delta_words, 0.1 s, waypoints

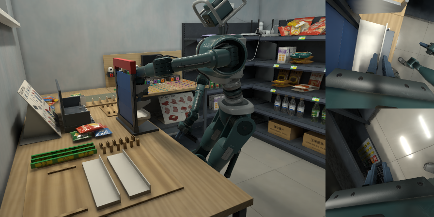R 93 717 1638, -52 84 16, 85 50 14, 17. L -171 370 1345, -17 95 27, 89 4 45, 15. Base. Camera 1274, -1 28 96, 100 4 0

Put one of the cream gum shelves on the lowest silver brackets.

R right 0 tipaway 0 L left 1 down 1 near 1 tipaway 0 open 1 B500500500
